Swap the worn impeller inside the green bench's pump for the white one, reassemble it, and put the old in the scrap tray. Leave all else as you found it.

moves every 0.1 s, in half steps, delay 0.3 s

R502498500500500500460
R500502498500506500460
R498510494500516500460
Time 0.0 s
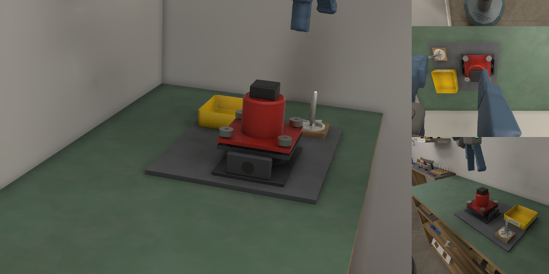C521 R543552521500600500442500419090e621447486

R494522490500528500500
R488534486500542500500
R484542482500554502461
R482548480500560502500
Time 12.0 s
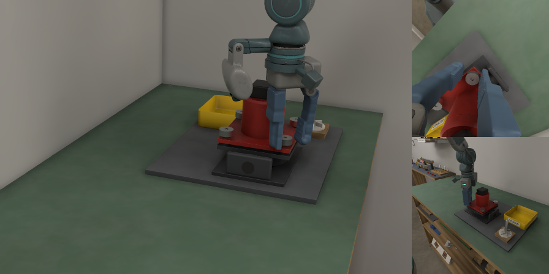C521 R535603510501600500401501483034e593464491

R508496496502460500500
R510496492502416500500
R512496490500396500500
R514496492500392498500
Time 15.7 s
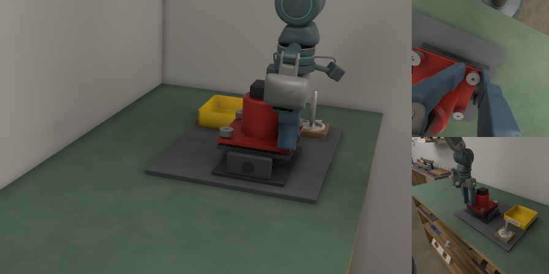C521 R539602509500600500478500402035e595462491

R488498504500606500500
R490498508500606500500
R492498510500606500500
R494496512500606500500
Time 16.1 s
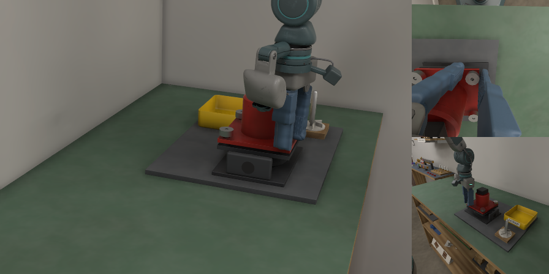C521 R538602509500600500435500424034e594463490

R498496512502600500466
R504496508502564500500
R508498502500516500500
R508496496500458500500
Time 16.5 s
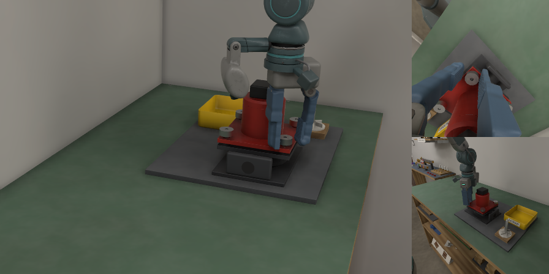C521 R535603510500600500400500492034e593464491

R510496492500416500500
R512496490500396500500
R514496492500392500500
R516496494500392500500
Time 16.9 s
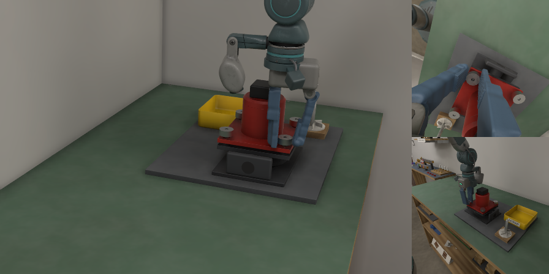C521 R535603511500600500400500508025e593464492

R516496496500392498500
R516496500500392498500
R516496502500400498510
R510496500500436498509
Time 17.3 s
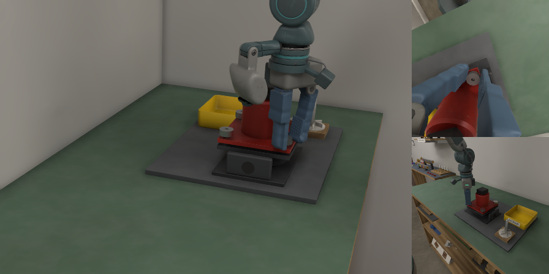C521 R537603509499600500423500437025e594463491

R504496496500482498500
R496496496500538500500
R490498498500582500500
R488498502500602500500
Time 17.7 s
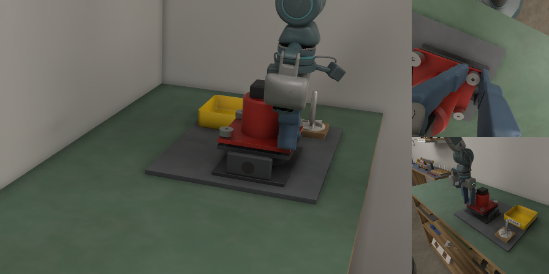C521 R540602509500600500478500403026e595462491

R488498506500606500500
R490498508500606500500
R494498510500606500500
R494498512500606500500
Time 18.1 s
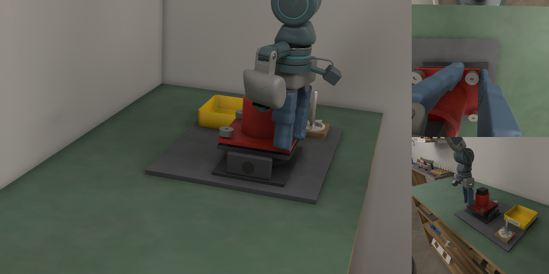C521 R537602508500600500435500424034e594463490

R498496514500600500466
R502496508500564500500
R508496502502516500500
R508498494502458502500
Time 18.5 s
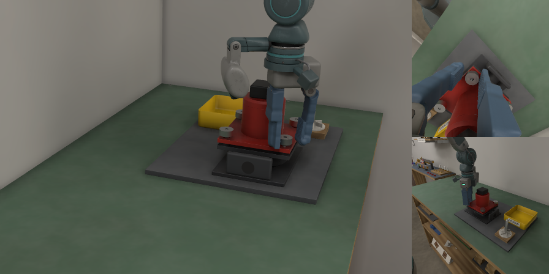C521 R535602510500600500400500492034e593464491

R510496490500416500500
R512496490500396500500
R514496492500392500500
R516498494500392498500
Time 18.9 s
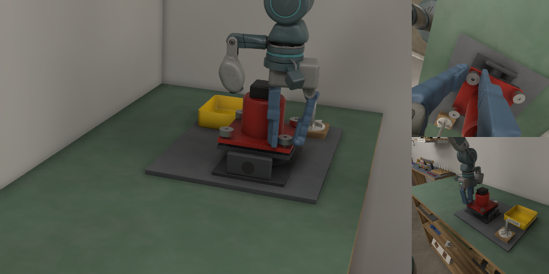C521 R535602511500600500400500508025e593464492

R516498496500394498500
R516498498500394498500
R516498500500400498510
R512498500500436498509
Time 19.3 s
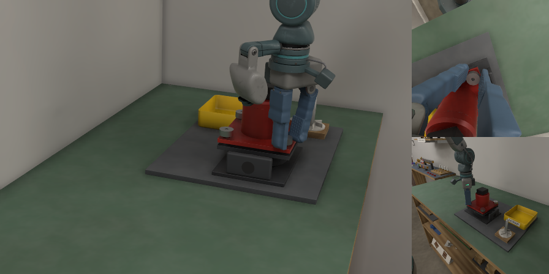C521 R537602509499600500423500436025e594463491

R504498496500484498500
R496498496500540498500
R490496498500582500500
R490496502500602500500
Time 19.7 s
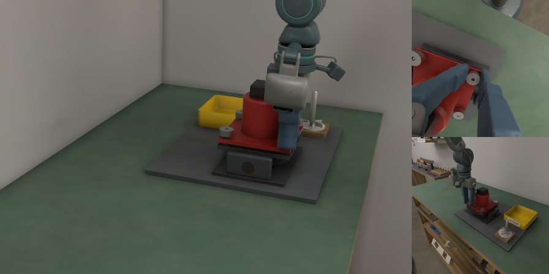C521 R539602509499600500478500402026e595462491

R490498506500606500500
R490498510500606500500
R492498510500606500500
R494496512500606500500
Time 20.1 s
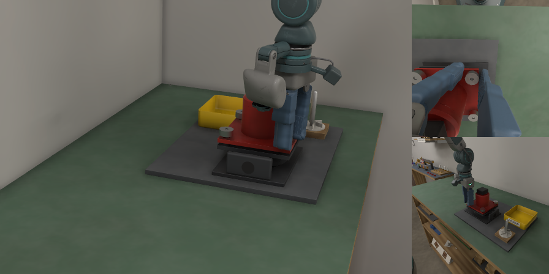C521 R538602508500600500435500424034e594463490

R496496512502600500500
R500498508502564500500
hold
R502498502500502502500
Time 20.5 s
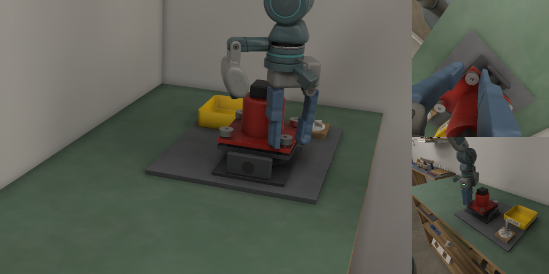C521 R535602510500600500400500492034e593464491

hold
R502496500
hold
hold
